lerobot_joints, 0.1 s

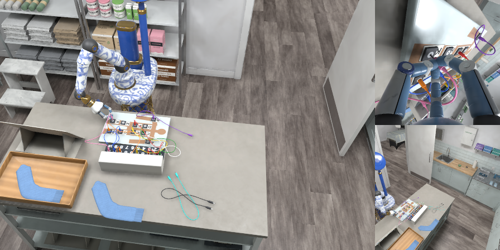R joints 39 31 7 123 46 59 -149, 402 -22 59, 9 73 -68, 12 67 73, 1, tips 0 -6 143, 10 0 144, -9 1 144. Torso joints 526. Base. Camera 1869 645 1796, -64 -6 -76, -11 99 1
{"j1.pos": 38.7, "j2.pos": 31.3, "j3.pos": 7.1, "j4.pos": 123.0, "j5.pos": 45.6, "j6.pos": 59.1, "j7.pos": -148.9, "grip.pos": 1, "thumb_x.pos": 0.0, "thumb_y.pos": -6.4, "thumb_z.pos": 142.7, "index_x.pos": 10.2, "index_y.pos": 0.1, "index_z.pos": 143.9, "middle_x.pos": -9.5, "middle_y.pos": 0.5, "middle_z.pos": 144.1, "t1.pos": 526.1, "forward.pos": 0.0, "left.pos": 0.0, "turn_left.pos": 0.0}

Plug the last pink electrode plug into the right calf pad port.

{"j1.pos": 38.7, "j2.pos": 31.5, "j3.pos": 7.2, "j4.pos": 122.9, "j5.pos": 45.6, "j6.pos": 59.0, "j7.pos": -149.0, "grip.pos": 11, "thumb_x.pos": 0.0, "thumb_y.pos": 9.2, "thumb_z.pos": 131.9, "index_x.pos": -16.0, "index_y.pos": -9.5, "index_z.pos": 124.3, "middle_x.pos": 16.5, "middle_y.pos": -9.7, "middle_z.pos": 124.4, "t1.pos": 526.1, "forward.pos": 0.1, "left.pos": -0.1, "turn_left.pos": 0.0}
